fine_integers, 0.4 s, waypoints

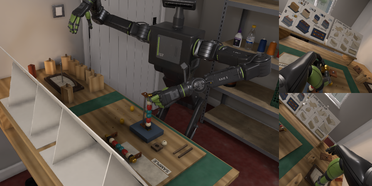R 417 -364 402, 0 0 -100, 100 0 0, 96, tips 15 -12 123, 21 106 124, 4 106 125, -13 107 122, -28 104 102. L 502 158 219, 11 -89 -45, -99 -11 -1, 8, tips 19 -32 107, 18 -65 108, 7 -45 63, -10 -43 56, -22 -42 51. Base. Camera 1345 712 817, -70 -51 -50, -61 79 5
41749,-36356,40201,-22210,-22206,36,9600,1496,-1203,12307,2111,10564,12424,395,10632,12533,-1254,10668,12163,-2815,10435,10223,50181,15767,21909,16401,-14761,10305,816,1862,-3170,10725,1752,-6478,10757,653,-4494,6287,-981,-4269,5611,-2192,-4165,5074,0,0,0

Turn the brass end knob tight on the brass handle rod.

41728,-36413,40190,-22215,-22208,21,9600,1492,-1200,12307,2112,10562,12425,393,10631,12533,-1256,10666,12164,-2816,10434,10224,50150,15735,21891,16394,-14767,10283,2084,1762,-2229,10721,1638,-7347,10752,653,-4325,7023,-981,-4169,6011,-2096,-3902,5486,20,4,1
